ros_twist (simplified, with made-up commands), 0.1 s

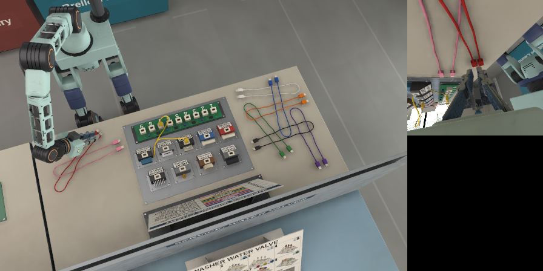R 434 -53 53, -38 53 -76, -81 -58 0, 13. Base. Camera 1128 153 1550, -33 15 -93, 34 94 3

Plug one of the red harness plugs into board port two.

twist: {linear: {x: 0.011, y: -0.017, z: -0.012}, angular: {x: 0.00, y: 0.00, z: 0.00}}
gripper: {position: 0.013}
cmd_vel: {linear: {x: 0.000, y: 0.000}, angular: {z: 0.00}}
